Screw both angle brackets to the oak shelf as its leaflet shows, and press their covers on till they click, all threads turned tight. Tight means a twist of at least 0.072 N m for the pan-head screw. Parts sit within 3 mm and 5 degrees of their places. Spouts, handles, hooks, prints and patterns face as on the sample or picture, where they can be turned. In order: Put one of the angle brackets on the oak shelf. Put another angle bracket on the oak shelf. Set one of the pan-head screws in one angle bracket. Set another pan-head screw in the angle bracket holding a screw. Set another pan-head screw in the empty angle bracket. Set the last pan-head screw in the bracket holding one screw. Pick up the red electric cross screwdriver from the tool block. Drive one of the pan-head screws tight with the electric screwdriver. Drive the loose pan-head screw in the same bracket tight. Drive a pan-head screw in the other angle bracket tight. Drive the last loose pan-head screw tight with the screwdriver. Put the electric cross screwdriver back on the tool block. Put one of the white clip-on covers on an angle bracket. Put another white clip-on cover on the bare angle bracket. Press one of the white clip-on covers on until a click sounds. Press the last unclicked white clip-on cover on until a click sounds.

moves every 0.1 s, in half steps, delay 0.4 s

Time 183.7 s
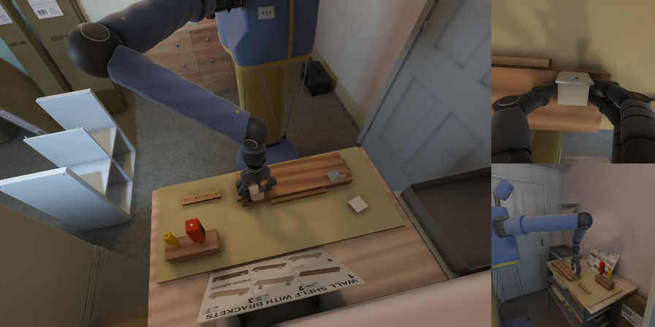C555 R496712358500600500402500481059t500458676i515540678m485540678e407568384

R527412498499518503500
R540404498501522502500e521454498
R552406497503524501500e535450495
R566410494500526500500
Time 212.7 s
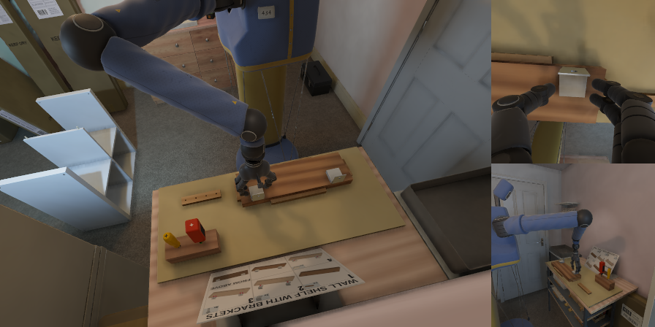C555 R495706358500600499402500481064t500456677i515543678m485543678e406564385

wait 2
R501498502
R503502501
R504508500
R504512500
R504512499
R502512499
R503512501
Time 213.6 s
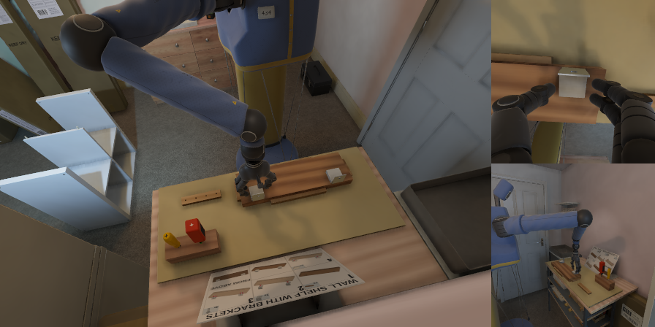C555 R495706358500600499402500481064t500456677i515543678m485543678e406565385

R503508501e494524500
R503504501e488530502
Re486530503
hold
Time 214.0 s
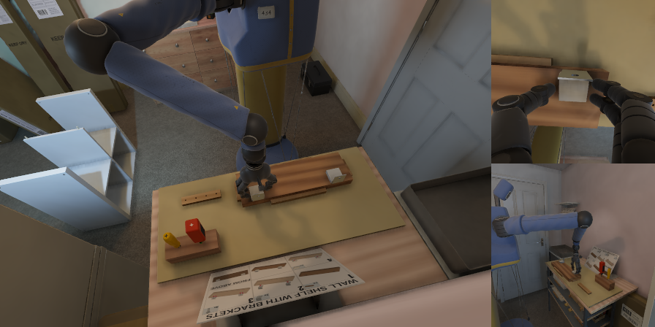C555 R496710358500600500402500481064t500456677i515543678m485543678e407567384

hold
hold
Rt500505500i500492500m500495500
Ri500490500
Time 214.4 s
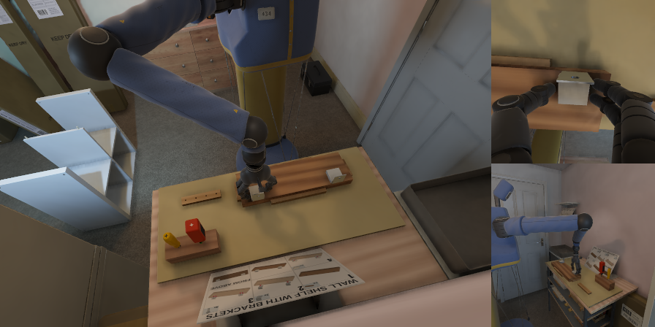C555 R496711357500600499402500481064t500456677i515543678m485543678e405571384

Rt500505500i500495500m500495500
Rt500506500i500501500m500495500
Ri500501500m500495500
Rt500505499i500495499m500496499
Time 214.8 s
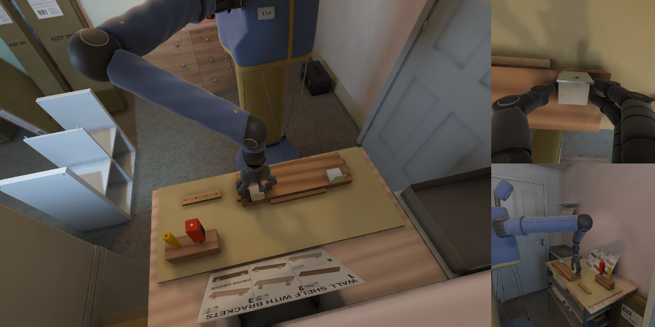C555 R496711358500600499402500481059t500458677i515540678m485541678e405571384

Rt500515496i500485497m500488497
Rt500525491i500478494m500480494
Rt500526491i500478494m500480494
Rt500525492i500479495m500480495
